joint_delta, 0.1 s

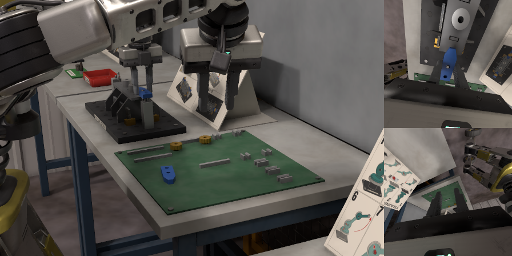R joints 138 65 -121 98 -48 90 -63, 399 -279 1129, -4 40 -92, -100 -8 1, 30. L joints 67 105 -74 108 -86 82 -69, 283 517 946, 0 0 -100, 95 30 0, 28. Torso joints 409. Base. Camera 294 -1198 1395, 7 95 -32, 100 -8 -4

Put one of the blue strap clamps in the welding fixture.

L497499495500498492501472 B500500500
